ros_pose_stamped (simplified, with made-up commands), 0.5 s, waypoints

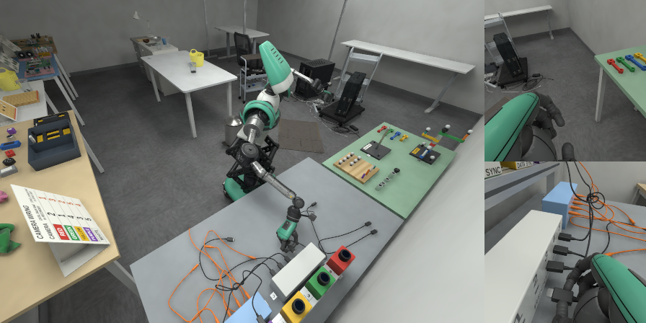R 429 -749 822, 41 -29 -87, -58 -81 0, 6, tips 19 31 107, 19 60 108, 6 45 63, -10 43 56, -22 42 51. L 440 470 990, 44 -20 -88, -42 -91 0, 14, tips 17 -27 107, 17 -68 108, 6 -43 74, -10 -40 66, -21 -39 59. Base. Camera 362 -1226 1748, -27 69 -68, 92 39 2
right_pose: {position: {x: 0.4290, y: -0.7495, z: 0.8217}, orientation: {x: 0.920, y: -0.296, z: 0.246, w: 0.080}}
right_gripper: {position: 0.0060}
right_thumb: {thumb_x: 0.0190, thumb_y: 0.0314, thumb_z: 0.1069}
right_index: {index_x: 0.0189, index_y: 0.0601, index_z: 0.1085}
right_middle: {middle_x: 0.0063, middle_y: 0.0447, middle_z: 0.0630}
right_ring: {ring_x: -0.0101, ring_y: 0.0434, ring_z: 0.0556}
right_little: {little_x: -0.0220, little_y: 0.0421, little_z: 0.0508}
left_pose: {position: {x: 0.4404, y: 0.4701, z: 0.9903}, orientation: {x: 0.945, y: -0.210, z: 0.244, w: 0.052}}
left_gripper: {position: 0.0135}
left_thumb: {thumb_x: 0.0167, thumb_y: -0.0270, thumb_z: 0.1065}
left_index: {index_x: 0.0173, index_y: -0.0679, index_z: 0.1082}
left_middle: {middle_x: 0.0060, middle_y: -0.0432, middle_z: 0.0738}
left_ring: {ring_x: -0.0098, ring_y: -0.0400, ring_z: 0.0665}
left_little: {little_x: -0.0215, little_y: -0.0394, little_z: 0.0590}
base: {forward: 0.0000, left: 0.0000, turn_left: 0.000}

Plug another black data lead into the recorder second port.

right_pose: {position: {x: 0.4406, y: -0.7556, z: 0.8230}, orientation: {x: 0.920, y: -0.296, z: 0.246, w: 0.080}}
right_gripper: {position: 0.0000}
right_thumb: {thumb_x: 0.0190, thumb_y: 0.0384, thumb_z: 0.1040}
right_index: {index_x: 0.0199, index_y: 0.0511, index_z: 0.1035}
right_middle: {middle_x: 0.0063, middle_y: 0.0448, middle_z: 0.0629}
right_ring: {ring_x: -0.0102, ring_y: 0.0437, ring_z: 0.0554}
right_little: {little_x: -0.0213, little_y: 0.0412, little_z: 0.0516}
left_pose: {position: {x: 0.4402, y: 0.4703, z: 0.9904}, orientation: {x: 0.945, y: -0.209, z: 0.244, w: 0.052}}
left_thumb: {thumb_x: 0.0168, thumb_y: -0.0271, thumb_z: 0.1065}
left_index: {index_x: 0.0171, index_y: -0.0681, index_z: 0.1082}
left_middle: {middle_x: 0.0060, middle_y: -0.0432, middle_z: 0.0740}
left_ring: {ring_x: -0.0098, ring_y: -0.0399, ring_z: 0.0664}
left_little: {little_x: -0.0215, little_y: -0.0394, little_z: 0.0588}
base: {forward: -0.0001, left: 0.0001, turn_left: 0.000}
